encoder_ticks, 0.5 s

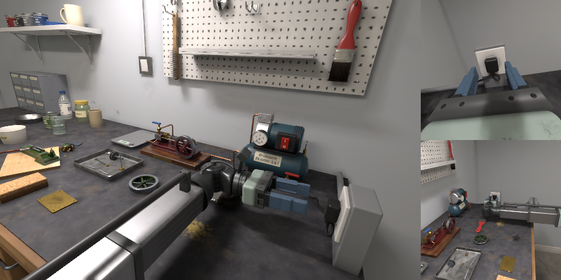R joints -44 89 149 165 -94 -89 -89, 788 415 108, 71 -70 8, -70 -71 0, 60. Camera 471 105 377, 28 89 -35, 96 -29 5
1545,3065,149,165,973,1038,1032,60

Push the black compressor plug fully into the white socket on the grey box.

1518,3082,149,165,973,1011,1013,60
